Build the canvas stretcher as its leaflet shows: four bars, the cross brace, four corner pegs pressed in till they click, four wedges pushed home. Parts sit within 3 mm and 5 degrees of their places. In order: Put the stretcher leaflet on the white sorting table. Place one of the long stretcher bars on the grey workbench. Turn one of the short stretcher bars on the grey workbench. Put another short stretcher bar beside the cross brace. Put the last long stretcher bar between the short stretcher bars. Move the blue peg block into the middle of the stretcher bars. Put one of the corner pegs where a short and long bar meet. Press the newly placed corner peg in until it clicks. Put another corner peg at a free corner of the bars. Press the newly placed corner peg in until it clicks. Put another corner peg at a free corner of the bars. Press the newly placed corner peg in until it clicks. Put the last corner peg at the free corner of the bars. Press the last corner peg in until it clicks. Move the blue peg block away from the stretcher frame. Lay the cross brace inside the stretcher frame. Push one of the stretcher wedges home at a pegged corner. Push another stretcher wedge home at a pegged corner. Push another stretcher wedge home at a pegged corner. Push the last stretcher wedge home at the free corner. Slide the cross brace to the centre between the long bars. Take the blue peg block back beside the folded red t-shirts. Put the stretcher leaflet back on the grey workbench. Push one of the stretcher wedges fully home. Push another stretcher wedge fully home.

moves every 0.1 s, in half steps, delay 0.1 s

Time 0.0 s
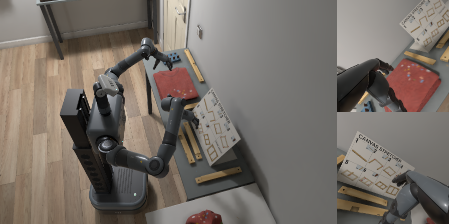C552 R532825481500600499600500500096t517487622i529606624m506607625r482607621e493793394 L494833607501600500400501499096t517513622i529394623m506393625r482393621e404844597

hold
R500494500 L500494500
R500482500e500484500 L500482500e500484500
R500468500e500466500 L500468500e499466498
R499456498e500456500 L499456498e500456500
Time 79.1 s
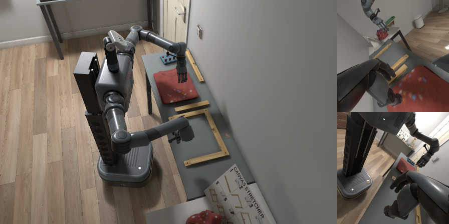C552 R518844468499600500474499597048t516515623i526579625m506579625r484580621e450769414 L526847597501600502482498598048t517486624i526421625m506421624r485421621e447802663

hold
L508504512499492498500i500501500r500502500
L516506526499480498500t500492499i500505499m500502499
L523510536500472500500t500498500i500502500m500502500
L527512545500466500500t500493499i500504499m500503500
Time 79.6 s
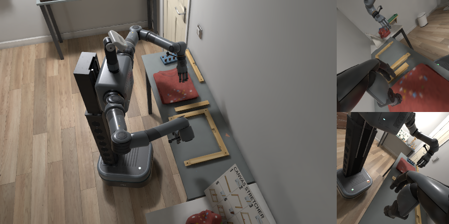C552 R518844468499600501474499597048t516515623i526579625m506579625r484580621e450769414 L528848600502600502475499597045t517484623i526423625m506422624r485422621e445801663

L529512548499464498500t500502500i500499500m500501500
L530512546499464498500
L530512546500464500500
L529514548500462500500
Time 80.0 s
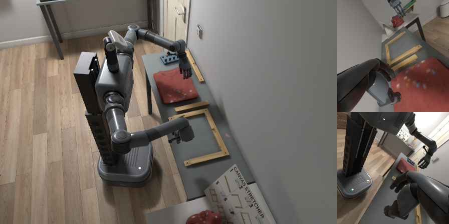C552 R518844468499600501474499597048t516515623i526579625m506579625r484580621e450769414 L534850610502600501450500587041t517482623i526424624m506424624r485423621e441801664

L529514548499462498500
L528512547499464498500
L528512547499464498500e498490501
L528514547500464500500e496492502
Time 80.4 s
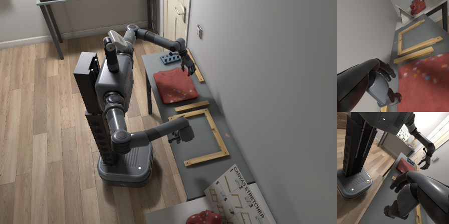C552 R518844468499600501474499597048t516515623i526579625m506579625r484580621e450769414 L541853621502600501428501569043t517483623i526423624m506424624r485423621e439801664

L527512549500464500500e500500500
L525512555501464497500e496502500
L521514561500464496500e491504500
L516516565500464496500
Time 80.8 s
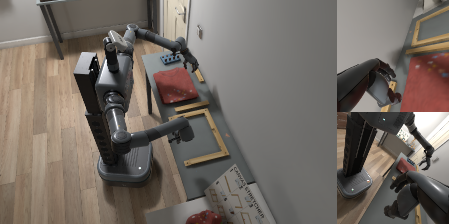C552 R518844468499600501474499597048t516515623i526579625m506579625r484580621e450770414 L547856632502600501411501546043t517483623i526423624m506424624r485423621e438800664

L513516571500464496500
L511516576500464496500
L508516584500464496500
L504518591499464494500
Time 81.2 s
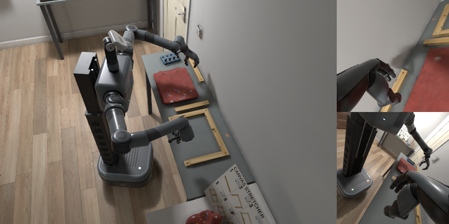C552 R518844468499600501474499597048t516515623i526579625m506579625r484580621e450769414 L550859648505600501402504520043t517483623i526423624m506424624r485423621e436802664

L501520594499464494500
L502518596499464494500
L502518596501464493500
L503520589501466493500
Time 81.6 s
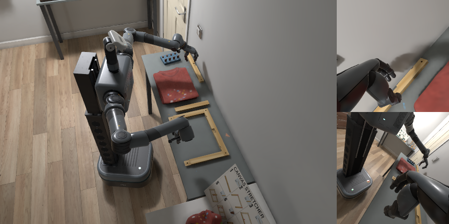C552 R518844468499600501474499597048t516515623i526579625m506579625r484580621e450769414 L551863669509600501401509492043t517483623i526423624m506424624r485423621e433807663

L501534565500474496500
L500550539501484497500
L501552517
L501546502502498499500
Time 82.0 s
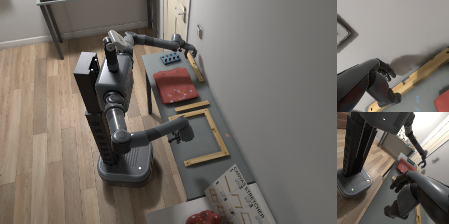C552 R518844468499600500474499597048t516515623i526579625m506579625r484580621e450769414 L551871684512599503404512473043t517483623i526423624m506424624r485423621e434814661

L501526497
hold
hold
L500500500
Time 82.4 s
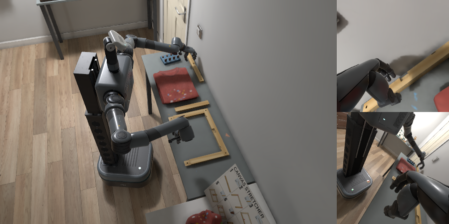C552 R518844468499600500474499597048t516515623i526579625m506579625r484580621e450769414 L551877684512599504405512472043t517483623i526423624m506424624r485423621e435818660

hold
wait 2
L511510504
L521520508
L522524510501500502500
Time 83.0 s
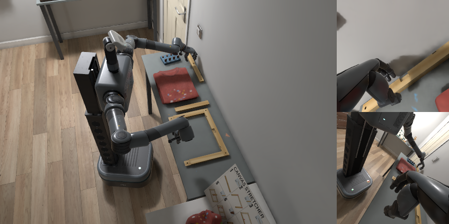C552 R517844468499600501474499597048t516515623i526579625m506579625r484580621e450769414 L553879685512599504405512472043t517483623i526423624m506424624r485423621e436819659

L517524508
L509520505
L505520502m500497501
L505524502m500496501
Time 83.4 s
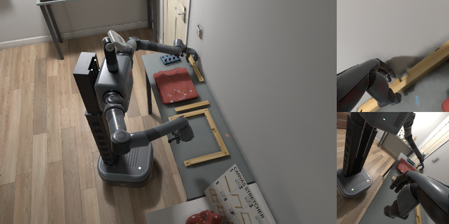C552 R517844468500600501474499597048t516515623i526579625m506579625r484580621e450769414 L555883686512599505405513472042t517483623i526423624m506426624r485423621e440822658

L505522502
Lm500495500
L506510499
R503500501 L506502499499500503500m500496500
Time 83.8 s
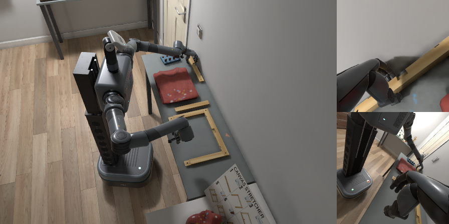C552 R517844468500600501474499597048t516515623i526579625m506579625r484580621e450769414 L555887686512599505405513472042t517483623i526423624m506425625r485423621e441824657

R503500501 L505502502m500495500
hold
L500502500m500494500
L497502499
L497502499
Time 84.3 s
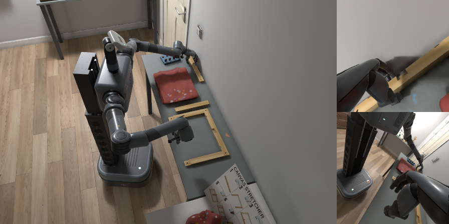C552 R517844467499600501474499597048t516515623i526579625m506579625r484580621e450769414 L555887686512599505405513472042t517482623i526423624m506424625r485423621e440824657

Lt500501501
Lt500502501
Lt500503501i500501500m500498500
hold
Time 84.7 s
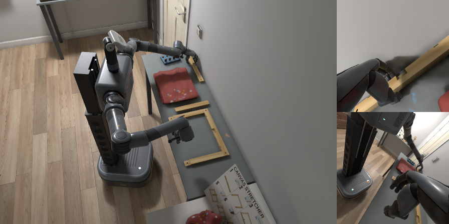C552 R517844467499600501474499597048t516515623i526579625m506579625r484580621e450769414 L554887686511599504405512472042t517481624i526423624m506422625r485423621e440823657

Lm500499500
Lt500504500
hold
Lt500499500i500503500m500502500r500503500
Lt500492500i499508500m500508500r501508500
Lt500488500i499511500m500512500r501512500
Lt500489500i500498500m500512500r501510500
